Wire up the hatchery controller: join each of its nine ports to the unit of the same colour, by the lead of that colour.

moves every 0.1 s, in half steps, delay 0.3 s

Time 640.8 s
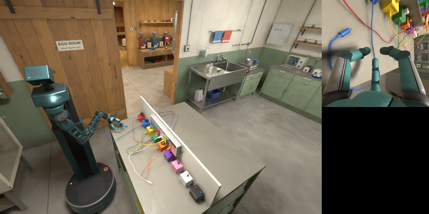C534 R404752539578557477503459409027t500478652i519511652m481511652e328749491

B472500500
B487500500
hold
hold
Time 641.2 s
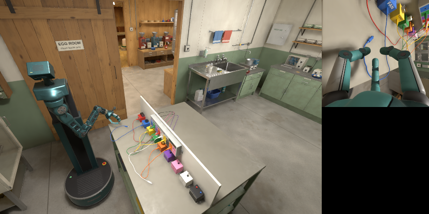C534 R395752555579557477503459409027t500477652i519511652m481511652e320749507

hold
hold
hold
hold
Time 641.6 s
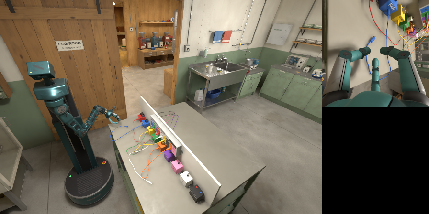C534 R396752554578558477503459409027t500477652i519511652m481511652e319749507

hold
hold
hold
hold
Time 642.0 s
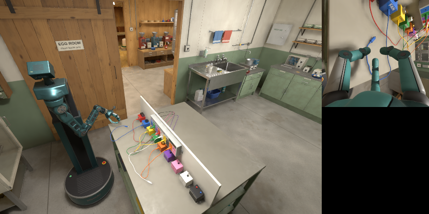C534 R395752555578558477503459409027t500477652i519511652m481511652e319749507

R513506498
R528514495
R546522492
R557526491
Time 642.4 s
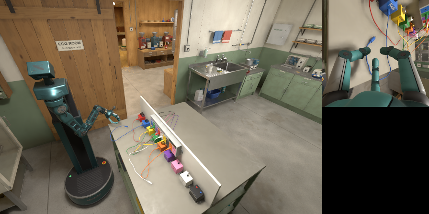C534 R396752555578558477503459409027t500477652i519511652m481511652e319749507

R560528491
R555530491
R543528492
R529524493
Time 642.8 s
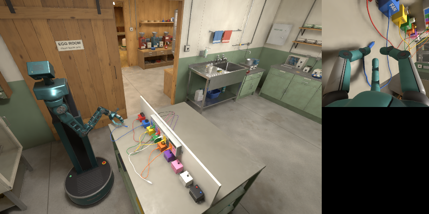C534 R408758553578558477503459409027t500477652i519511652m481511652e323748507

R515520497
R507516498
R503514497
R501514498t500502500i499499500m502499500
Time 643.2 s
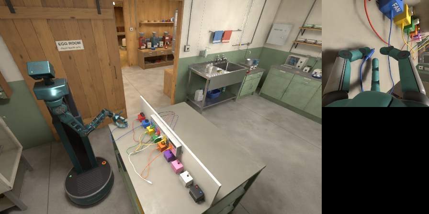C534 R415763552578558477503459409027t500477652i519511652m481511652e326748507

R500510500t500508500i494496500m507496500
R497508500t500504500i497498500m503498499
R498508499t500503499i495497498m505497498
R500508500t500502499i495497498m505497498
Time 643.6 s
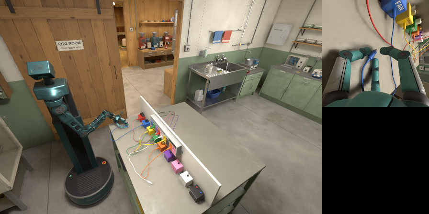C534 R415766552579557477503459409025t500479652i518511652m482510653e325748506

hold
Rm503498499
R498504499
R498502499
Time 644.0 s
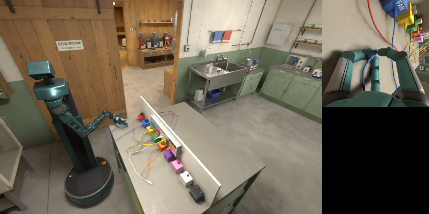C534 R415766552579557477503459409012t500485651i511507650m488507651e325748506

hold
hold
hold
R500498497t500502499m504498498
R501496498
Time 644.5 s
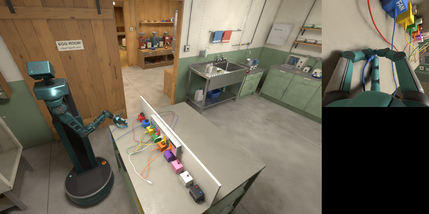C534 R415766552579557477503459409011t500485651i510506650m488507652e325748506

R500492500m503498499
R499490502i501500500m502498499
R500486500
R500484500t500501500
R500480500
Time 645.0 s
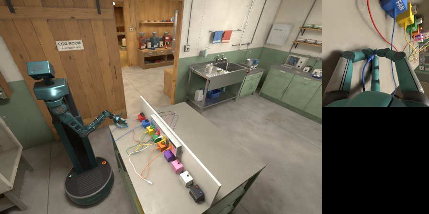C534 R415765552578558477503459409011t500485651i510506650m488507652e325748506

R500474500
R500462500
R503452500
R513448498498494499500
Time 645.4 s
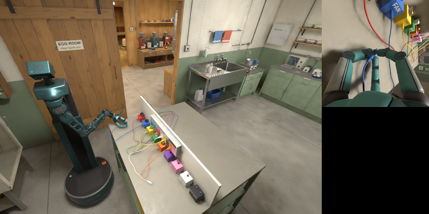C534 R415762552578558477503459409012t500484652i511506650m488507652e326747508

R524454494498486499500
R540470487500478500500
R554482483500470500500
R562490479500466500500
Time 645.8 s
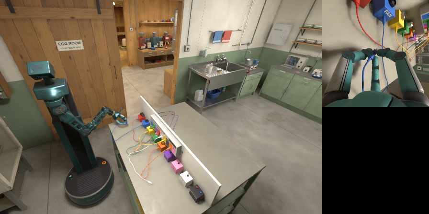C534 R416752552579557479506459409012t500484652i511506650m488507652e330746510

R565494479500462500500t500502499m502498499
R567496481500462500500m502498499
R568494482500462500500m502497499
R568494482500462500500m502497499
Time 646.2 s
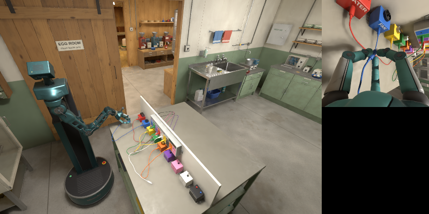C534 R428748549582557497526459413012t500484652i511506650m488507652e339744506

R567494481500462500500m502497499
R564494481500464500500m501497499
R560494482500466500500m501497499
R549496486500472500500m501497499
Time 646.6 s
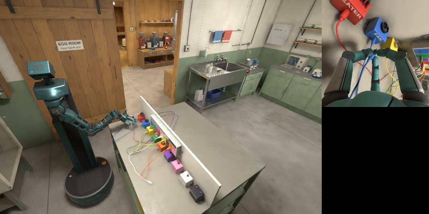C534 R442747546580557520549459423012t500484652i511506650m488507652e352738502

R533496492500480500500m501497499
R517498496m501497499
Rm501497499
Rm501497499
